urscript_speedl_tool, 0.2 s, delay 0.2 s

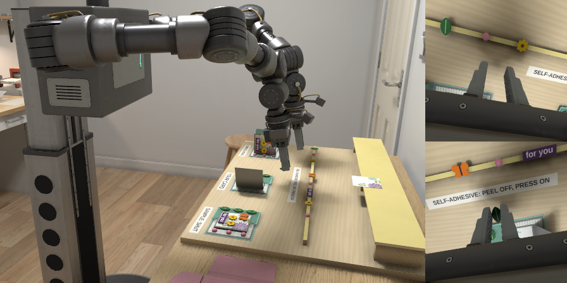R 211 401 1045, 20 98 -6, -25 0 -97, 15. L 294 403 1243, 20 98 -6, -26 0 -96, 28. Base. Camera 474, 0 30 95, 100 0 0

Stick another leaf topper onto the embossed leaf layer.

speedl(in_tool([0.000, 0.000, 0.000, 0.00, 0.00, 0.00]), a=5) # right
rq_move(239) # right
speedl(in_tool([0.063, -0.156, 0.009, 0.02, -0.02, 0.05]), a=5) # left
rq_move(190) # left
set_base([0.000, 0.000, 0.00])
